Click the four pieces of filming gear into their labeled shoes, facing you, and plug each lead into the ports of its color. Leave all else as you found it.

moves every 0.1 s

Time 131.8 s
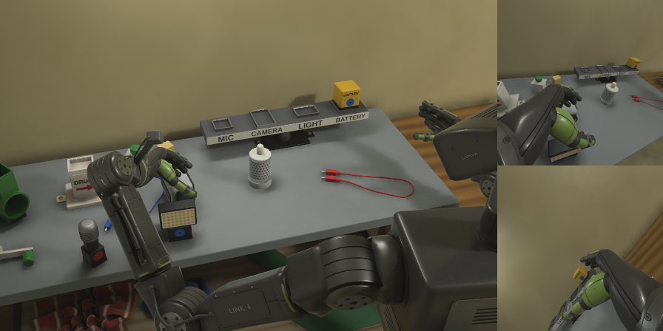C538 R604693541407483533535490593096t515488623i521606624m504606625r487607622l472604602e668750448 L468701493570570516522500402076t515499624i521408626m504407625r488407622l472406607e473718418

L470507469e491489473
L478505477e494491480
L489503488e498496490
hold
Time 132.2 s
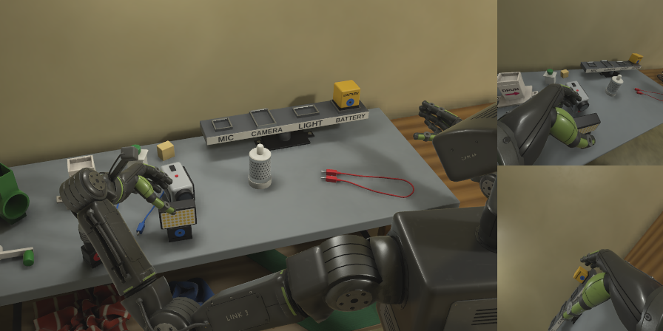C538 R604693541407483533535489593096t515488623i521606624m504606625r487607622l472604602e668750448 L459703484570570515521499402076t515499624i521408626m504407625r488407622l472406607e471715410

hold
hold
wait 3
L501499501
hold
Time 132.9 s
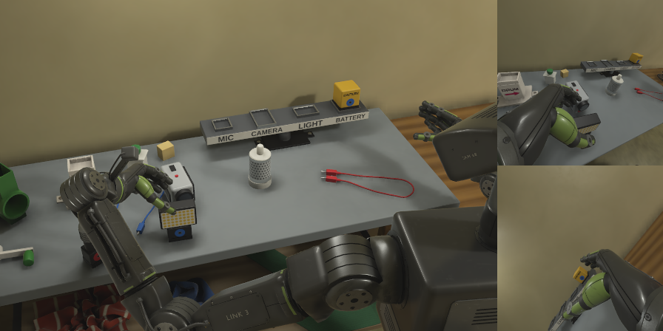C538 R604693541407483533535490593096t515488623i521606624m504606625r487607622l472604602e668750448 L460703485570570514521499402076t515499624i521408626m504407625r488407622l472406607e470714410

hold
hold
L502507500500500501500t500494500i500504500m500505500r500505500l500504502
L504515500
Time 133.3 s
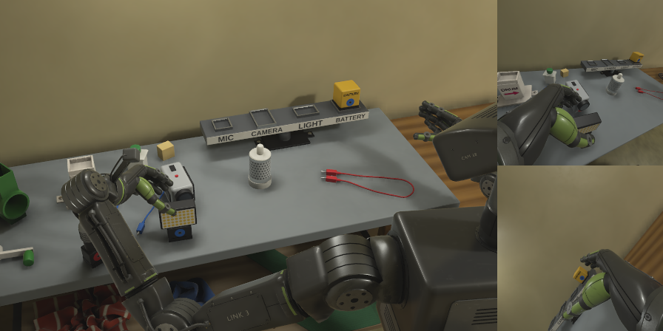C538 R604693541407483533535490593096t515488623i521606624m504606625r487607622l472604602e668750448 L460705485570570514521499402071t515496624i521410626m504410625r488410622l472408608e471715410

L506522501t500495500i500504500m500505500r500505500
L507524502t500495500i500504500m500505500r500505500l500506501
L507521501t500495500i500504500m500505500r500505500
L505515500t500495500i500504500m500505500r500505500l500505500
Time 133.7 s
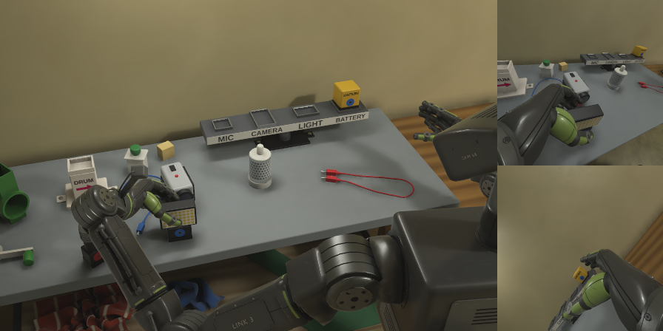C538 R604693541407483533535490593096t515488623i521606624m504606625r487607622l472604602e668750448 L462714485570570514521499402060t515491624i521415626m504416625r488415622l472415610e475722409

L503507500t500495500i500504500m500505500r500505500l500503500
Lt500496500i500504500m500505500r500505500l500503500
Lt500496500i500505500m500505500r500505500l500504500
Lt500496500i501505500m500505500r500505500
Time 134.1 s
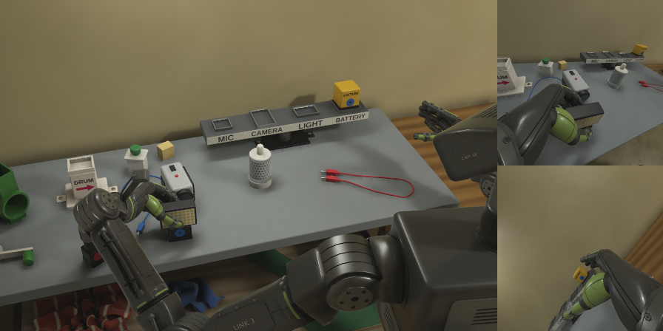C538 R604693541407483533535490593096t515488623i521606624m504606625r487607622l472604602e668750448 L463716485570570514521499402048t515485624i521421626m504423625r488422622l472420610e476723408

Lt500496500i501505500m500505500r500505500l500503500
Lt500496500i500505500m500505500r500505500l500504500
Lt500496500i500506500m500505500r500505500
Lt500496500i500506500m500505500r500505500l500504500
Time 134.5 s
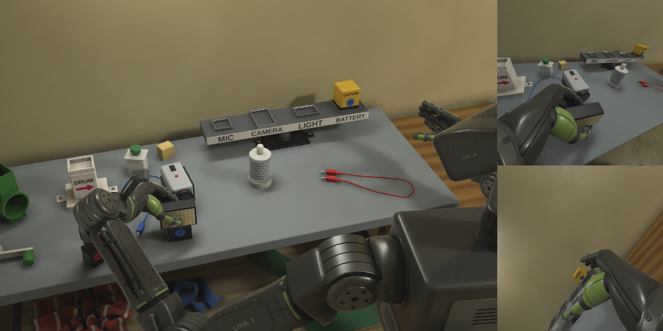C538 R604693541407483533535490593096t515488623i521606624m504606625r487607622l472604602e668750448 L463716485570570514521499402036t515480624i521428626m504429626r488429622l472424609e476723408

Lt500496500i500506500m500505500r500505500l500504500
Lt500496500i500506500m500505500r500505500l500504500
Lt500496500i500506500m500506500r500505500l500504500
Lt500496500i500506500m500506500r500505500l500504500
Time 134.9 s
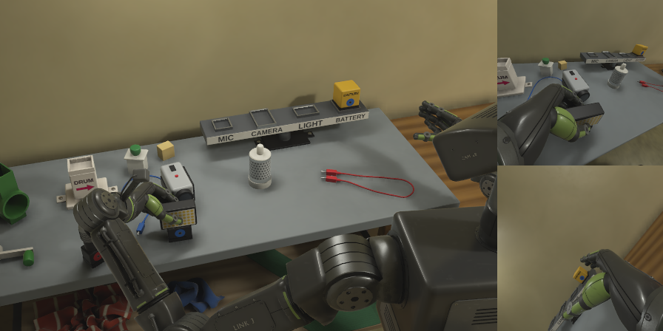C538 R604693541407483533535490593096t515488623i521606624m504606625r487607622l472604602e668750448 L463716486570570514521499402026t515476625i521435626m504435626r488435622l472429610e476723408

Lt500501500i500506500m500501500r500505500l500505500
Lt500489497i500505498m500502498r500506500l500509500
Lt502477494i499509497m500504498r500503499
Lt503468490i499512495m500507497r500504498
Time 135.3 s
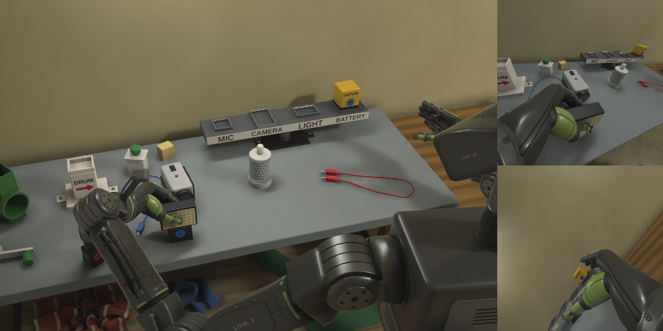C538 R604693541407483533535490593096t515488623i521606624m504606625r487607622l472604602e668750448 L463716485570570514521499402024t516476624i521437626m504437625r488438622l472438610e476723408

L501497500t502471490i499514495r500505498
L503486502t501472490i500517494m501509497r500504499l500502500
L508473505
L521467511
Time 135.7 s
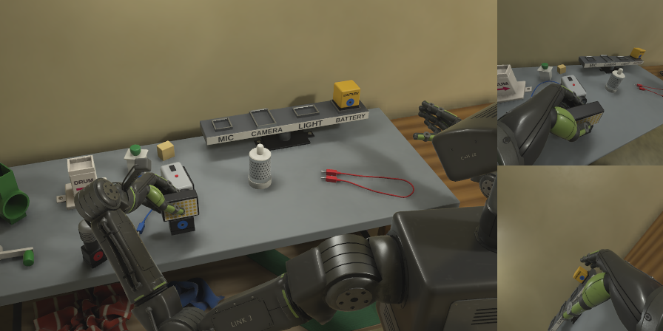C538 R603693541407483533535490593096t515488623i521606624m504606625r487607622l472604602e668750448 L465709487570570514521499402022t517474624i522436626m504437625r487438622l472439610e474721409

L534467518t500472490l501503499
L541469523501499500500
L542472524
L542473524
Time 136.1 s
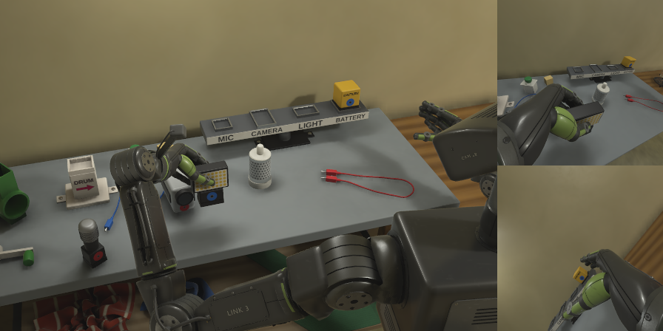C538 R604693541407483533535490593096t515488623i521606624m504606625r487607622l472604602e668750448 L482697497569571515522499402022t517474624i522436626m504437625r487438622l472441609e472717414

L542473524
L542473525
L542474527
L540478531
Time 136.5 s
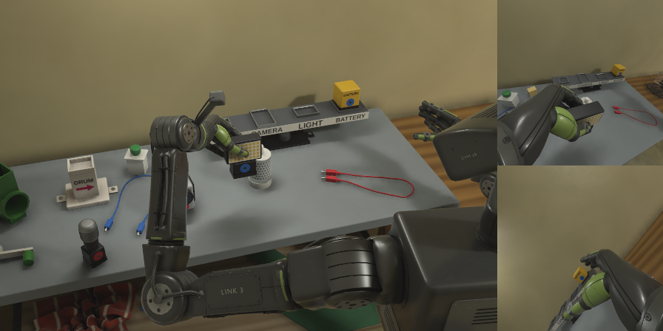C538 R604693541407483533535490593096t515488623i521606624m504606625r487607622l472604602e668750448 L500687508569571514521499402022t517474624i522436626m504437625r487439622l472441609e468707421

L537483536501499499500t499472490r501504498l500501500e504487537
L533489542
L530494546
L527498549
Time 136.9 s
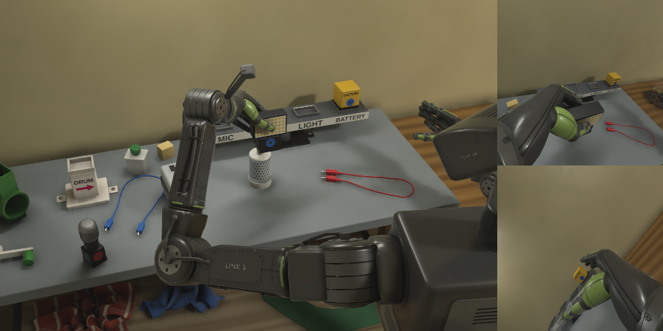C538 R603693541407483533535490593096t515488623i521606624m504606625r487607622l472604602e668750448 L513683526570570515522499402022t517474624i522436626m504437625r488439621l472440609e472703439

L524501550
L523502550
L523503550t498472490r500503499l501501500
L523503550501499500500
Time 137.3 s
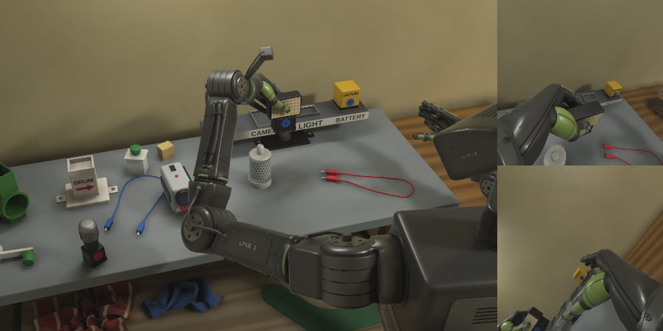C538 R603693541407483533535490593096t515488623i521606624m504606625r487607622l472604602e668750448 L523685548570570515522499402022t517474624i522436626m504437625r488438622l473440610e483702457

L524503550
L524503550
L523503550500499500500
L523503550
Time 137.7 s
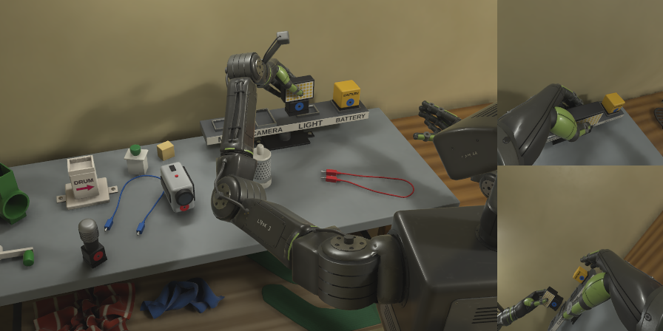C538 R604693541407483533535490593096t515488623i521606624m504606625r487607622l472604602e668750448 L532686570570570515522499403022t516474624i522436626m504437625r488438622l473440610e496696472

L522504547
L517509534
L511513520
L504510509
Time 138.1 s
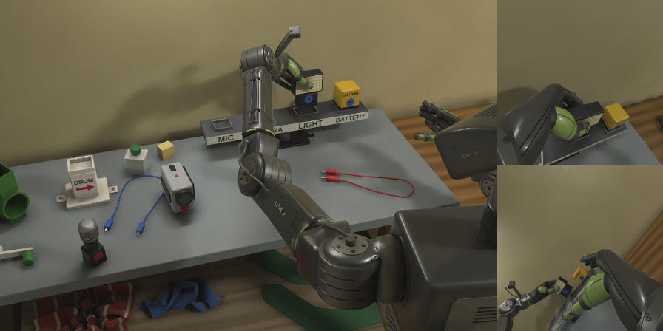C538 R604693541407482533535490593096t515488623i521606624m504606625r487607622l472604602e668750448 L538691583570570515522499403022t516474624i522436626m504437625r488438622l473440610e509688481

L501503502
hold
hold
Lt497472490r501504499l501502499
hold
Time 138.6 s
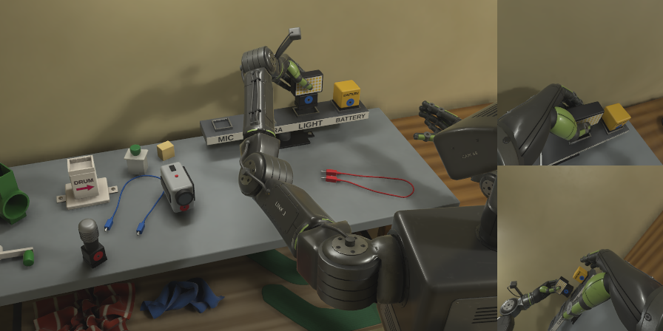C538 R604693541407483533535490593096t515488623i521606624m504606625r487607622l472604602e668750448 L538691583570570516523500403022t516474624i522437626m504437625r488438622l473440610e510689481

L500498498
hold
hold
hold
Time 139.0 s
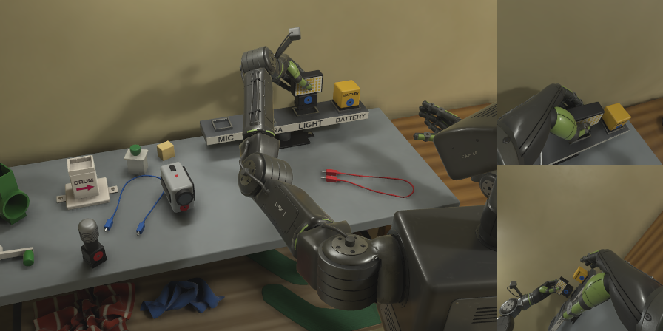C538 R604693541407483533535490593096t515488623i521606624m504606625r487607622l472604602e668750448 L538691583570570516523500403023t516474624i522437626m504437625r488438622l473440609e510689481

L502504499501501501500t500462484i498521492m500511496r500505498
L503509498501502502500t501460482i498522491m500511495r500506498
L503511498501502501500t501459481
L501510499i499523491m501512495
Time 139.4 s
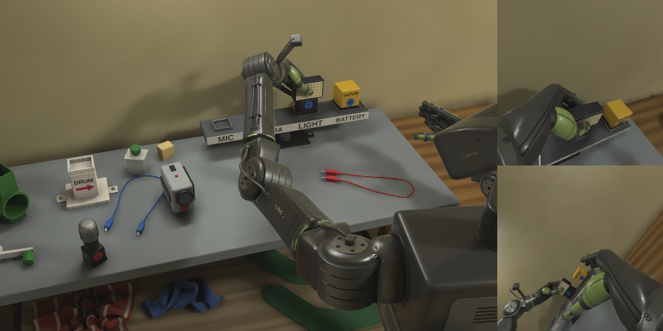C538 R604693541407483533535490593096t515488623i521606624m504606625r487607622l472604602e668750448 L539695583569571516521502402022t516474624i520436625m504437625r488439622l473440609e510691481

L500512499
L500519498
L500527498
L501532499t503461482m500512495l500502500
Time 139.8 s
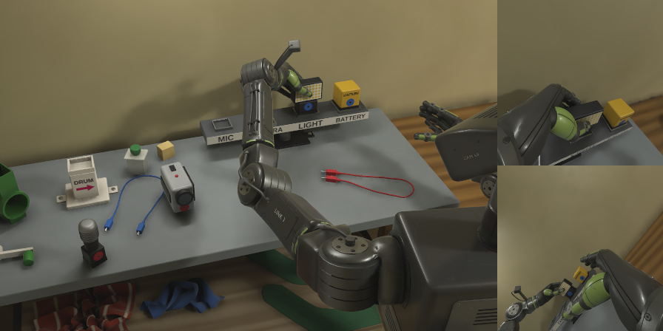C538 R604693540407482533535489593096t515488623i521606624m504606625r487607622l472604602e668750448 L539697583570569518520504402021t518473624i519436626m505437625r488439621l473440609e509694480

L502522499
L501510500
L501502501
L501496500
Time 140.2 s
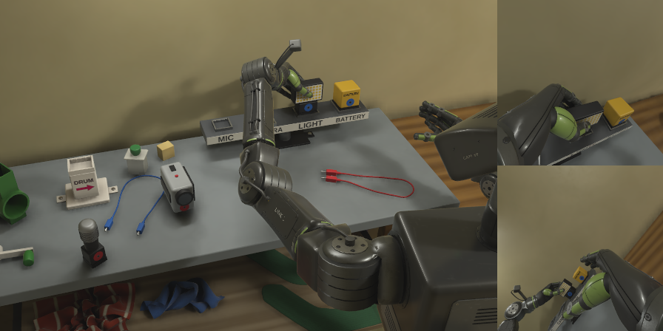C538 R604693541407483533535490593096t515488623i521606624m504606625r487607622l472604602e668750448 L539697583569570516520503402022t517473624i519436626m504437625r488439621l472441609e510693480

L501496500
L501496499
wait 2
L501496498
L501495498
hold
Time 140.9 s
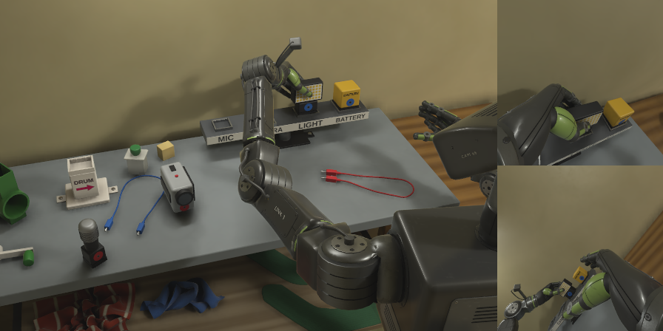C538 R604693541407483533535490593096t515488623i521606624m504606625r487607622l472604602e668750448 L539697583569571515520501402022t516473624i518436626m504437625r487438622l472440610e510692481

Lt505460481l502502499
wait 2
L501504498502502501500
L502513498503503501500
L502525498501502501500
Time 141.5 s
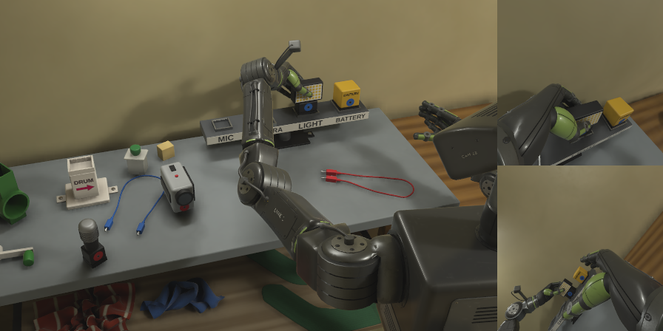C538 R604693541407483533535490593096t515488623i521606624m504606625r487607622l472604602e668750448 L539697583569570516518505402021t517473624i518436626m504437625r487439622l472441609e509694480

L502533498
L502523499
L502509501
L502501501
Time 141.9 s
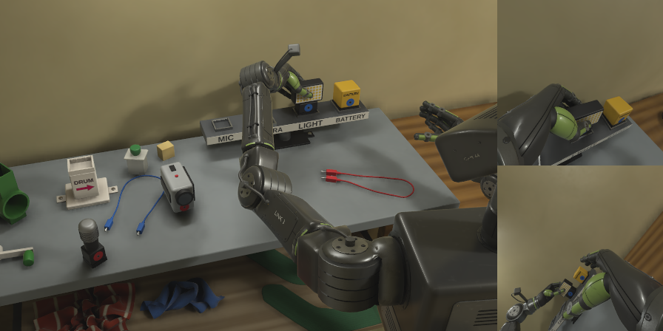C538 R604693541407482533535489593096t515488623i521606624m504606625r487607622l472604602e668750448 L539697582569570517517507402021t519473624i519436626m504437625r488439621l473441609e509695480

L502495500
L502495499
L502495498
hold
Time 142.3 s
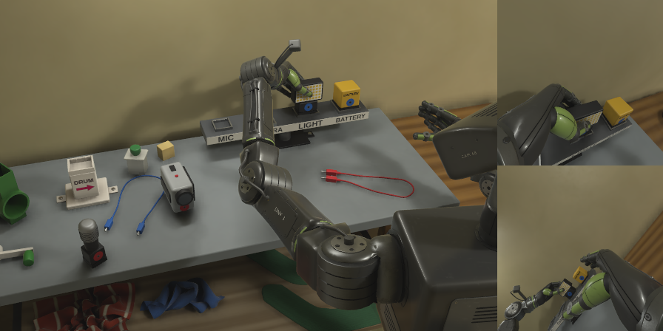C538 R603693541407483533535490593096t515488623i521606624m504606625r487607622l472604602e668750448 L539697583569571515517505402021t518473624i518435626m504437625r487439622l473441609e510693481

hold
L502490498
L502485498
L501480498
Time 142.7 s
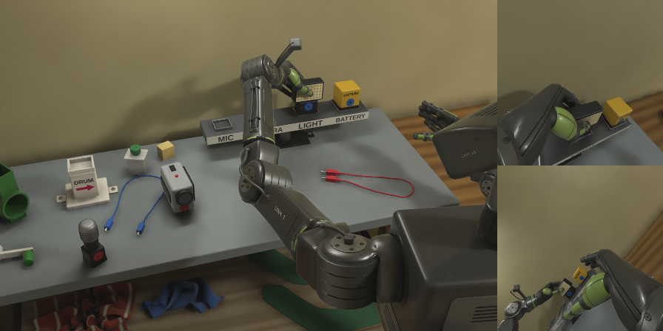C538 R604693541407483533535490593096t515488623i521606624m504606625r487607622l472604602e668750448 L539696583569571515517504402022t517473624i518435626m504437625r487439622l473441609e510692481

L500480497
L499495498
hold
hold
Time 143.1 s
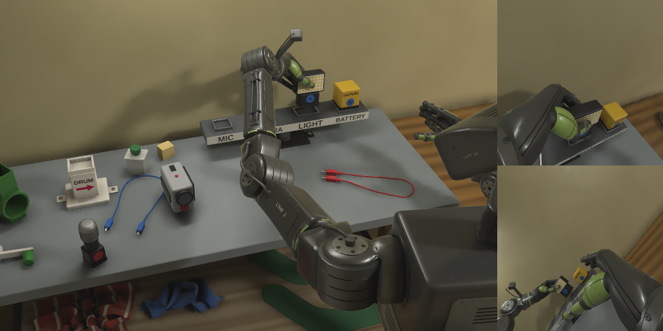C538 R604693541407483533535490593096t515488623i521606624m504606625r487607622l472604602e668750448 L539691583569571515517504402021t520472624i518435626m504438625r488441621l473442609e510689482

L500499499
L500499498501500500500
L500502498504502500500
L500506498506504500500
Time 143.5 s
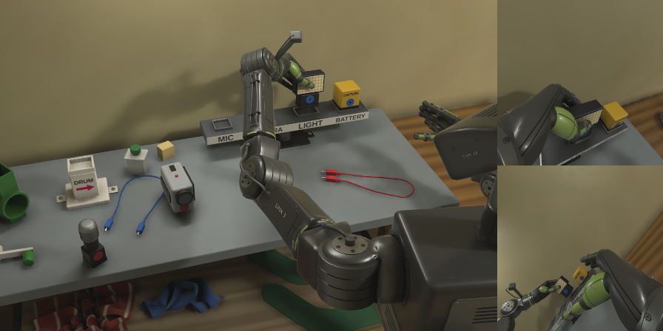C538 R604693541407482533535490593096t515488623i521606624m504606625r487607622l472604602e668750448 L539691583569571516516507402021t520472624i518435626m504438625r488441621l473442609e510690481

L500507498507504500500
L499507498507504499500e495512494
L499508498505503500500t501461482i502525490l499500500e495508496
L500510498502501500500
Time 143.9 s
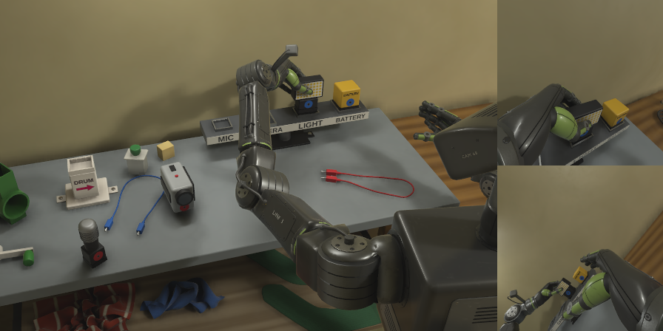C538 R604693541407483533535490593096t515488623i521606624m504606625r487607622l472604602e668750448 L539695582570569519511516402021t520472624i519435626m504438625r488441621l473442609e508695479

L501512499
L501519500
L501533500
L501542500t497462482
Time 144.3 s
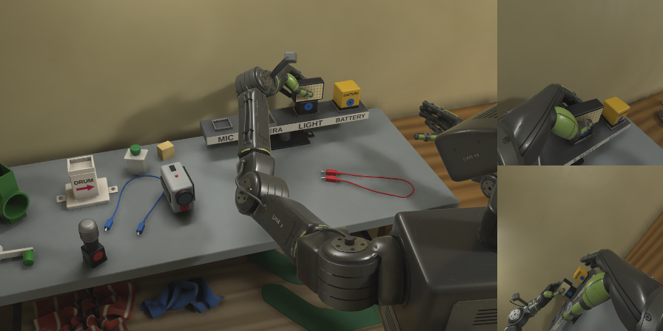C538 R604693541407482533535489593096t515488623i521606624m504606625r487607622l472604602e668750448 L539697582571567521511518402021t523471624i521434626m504438625r488441621l472442609e508698478

L501525500t497463483
L502508501
L503499502
L503493501
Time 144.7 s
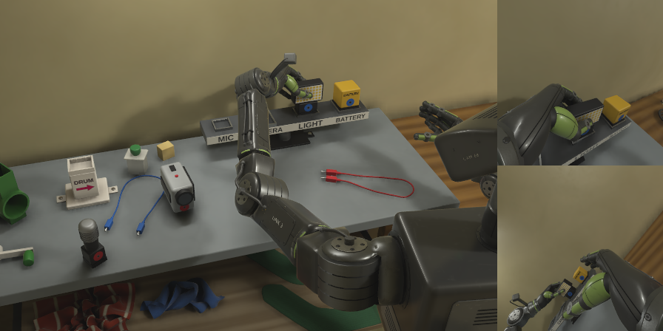C538 R604693541407483533535490593096t515488623i521606624m504606625r487607622l472604602e668750448 L538698582571568520511517402020t523471623i522434626m504437625r488441621l472442609e508698478

L503493500
Lt499462482i498525490
hold
hold
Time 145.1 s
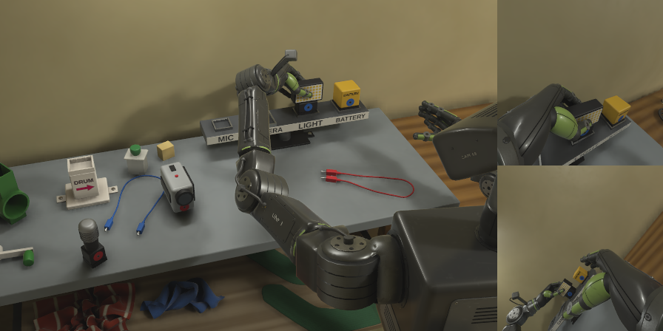C538 R604693541407483533535490593096t515488623i521606624m504606625r487607622l472604602e668750448 L539697582570569519511516402020t521471624i518434626m503437625r488441621l472442609e508697479

Lt500471489i502519494m501509497r500503499
Lt500489497i501506499m500503499r500501500
Lt500501500i500499500m500499500r500499500l500499500
Lt500503500i499497500m500497500r500497500l500496500
Lt501504500i499495500m500495500r500495500l500494500
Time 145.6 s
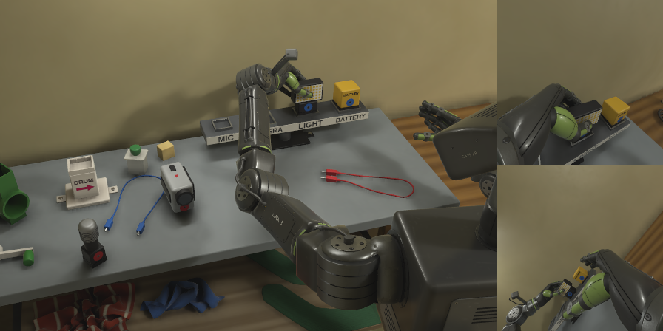C538 R604693541407483533535490593096t515488623i521606624m504606625r487607622l472604602e668750448 L539697582570568519511516402026t521474624i518432626m503435626r487439621l472441609e508697479

Lt498515500i501484499m501485499r501486500l499481501
Lt496513500i502488499m501485499l499485501
Lt495509500i502493499r500488500l500485500
Lt496502500r499491500l501491499
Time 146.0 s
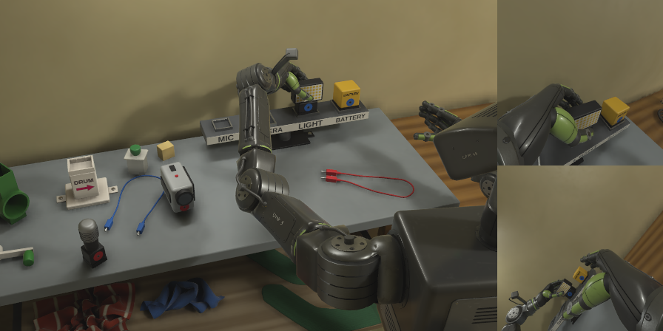C538 R604693541407483533535490593096t515488623i521606624m504606625r487607622l472604602e668750448 L539696582570568519511516402053t517487624i520419625m504419625r488423621l472420610e508697479

Li501501500
Lr500497500
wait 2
L500499499
L500498499
L498492498
